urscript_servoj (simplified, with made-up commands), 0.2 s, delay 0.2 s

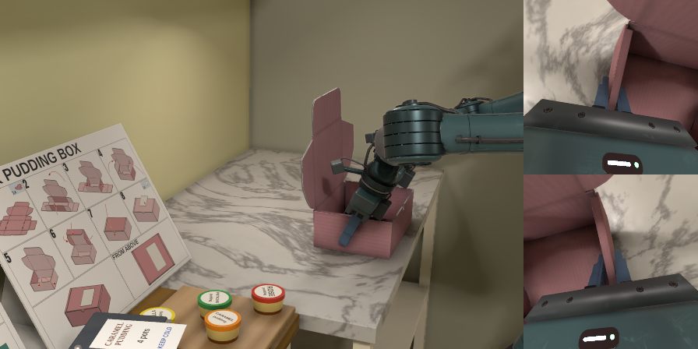R joints 62 36 -76 114 44 -91 75, 465 -116 36, 41 -3 -91, -4 -100 1, 15. L joints 91 32 -111 111 59 -67 87, 478 100 32, 40 -2 -91, -3 -100 0, 9. Torso joints 367. Base. Camera 189 1359 549, 34 -90 -29, -93 -36 1
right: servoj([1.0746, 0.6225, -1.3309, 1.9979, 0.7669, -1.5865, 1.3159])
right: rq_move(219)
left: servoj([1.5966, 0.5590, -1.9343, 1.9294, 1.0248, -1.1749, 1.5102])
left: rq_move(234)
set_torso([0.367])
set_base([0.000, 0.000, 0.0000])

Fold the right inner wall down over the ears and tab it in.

right: servoj([1.0550, 0.6426, -1.3155, 2.0019, 0.7649, -1.5502, 1.3199])
right: rq_move(230)
left: servoj([1.5925, 0.5553, -1.9378, 1.9249, 1.0200, -1.1698, 1.5052])
left: rq_move(240)
set_base([0.000, 0.000, 0.0003])
